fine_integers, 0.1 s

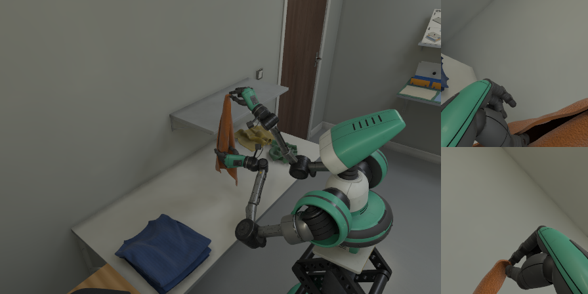R 620 -33 616, 99 -6 -15, 15 -1 99, 0, tips 16 40 124, 17 53 126, 6 45 63, -10 43 56, -22 42 51. L 626 37 356, 94 -34 6, -34 -94 -1, 32, tips 15 -15 125, 15 -79 126, 6 -43 74, -10 -40 66, -22 -39 60. Base. Camera -211 1018 1170, 55 -64 -53, -76 -64 -2
62047,-3330,61568,13560,12665,10907,0,1560,3967,12407,1651,5331,12610,643,4511,6273,-996,4284,5588,-2181,4163,5068,62570,3690,35643,19713,-3537,20956,3176,1488,-1454,12467,1492,-7934,12568,604,-4328,7434,-984,-4035,6628,-2154,-3908,5986,0,0,0

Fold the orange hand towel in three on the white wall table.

62036,-3303,61566,13553,12663,10916,0,1825,6466,11286,2192,2465,11162,644,4461,6306,-1034,4242,5588,-2134,4142,5098,62369,3921,35683,19772,-2327,22073,3190,1511,-1434,12490,1493,-7950,12569,599,-4418,7407,-1067,-4039,6584,-2133,-3909,5995,-18,5,1
